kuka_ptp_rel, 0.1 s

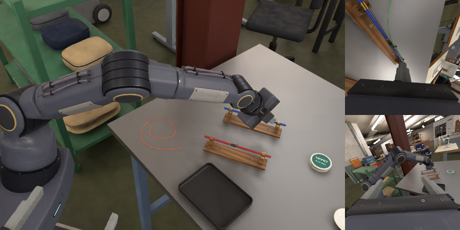R joints -8 10 -16 111 66 86 70, 378 -71 1158, -3 100 -9, 98 1 -20, 110. L joints -10 62 -60 66 32 22 98, 690 481 894, 51 44 -74, 52 52 67, 0. Torso joints 475. Camera 582 -256 1595, -19 68 -71, 96 27 0

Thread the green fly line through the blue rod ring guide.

L: PTP_REL {A1 1.18, A2 0.87, A3 0.77, A4 -3.06, A5 1.09, A6 1.36, A7 1.61}
